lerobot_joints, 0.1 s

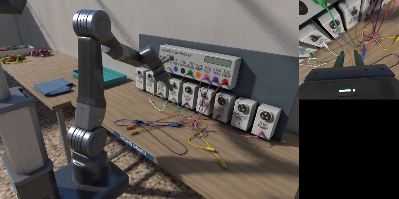R joints -16 19 94 -32 47 65, 582 6 201, 46 -27 -84, -51 -86 -1, 30. Torso joints 395. Base. Camera -241 -637 615, 65 63 -43, 70 -71 1
{"j1.pos": -16.3, "j2.pos": 19.3, "j3.pos": 94.0, "j4.pos": -31.5, "j5.pos": 47.5, "j6.pos": 65.0, "grip.pos": 28, "t1.pos": 395.0, "forward.pos": 0.0, "left.pos": 0.0, "turn_left.pos": 0.0}

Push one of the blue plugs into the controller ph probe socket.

{"j1.pos": -13.2, "j2.pos": 20.9, "j3.pos": 101.3, "j4.pos": -37.0, "j5.pos": 42.6, "j6.pos": 76.0, "grip.pos": 28, "t1.pos": 395.0, "forward.pos": -0.1, "left.pos": 0.0, "turn_left.pos": 0.0}
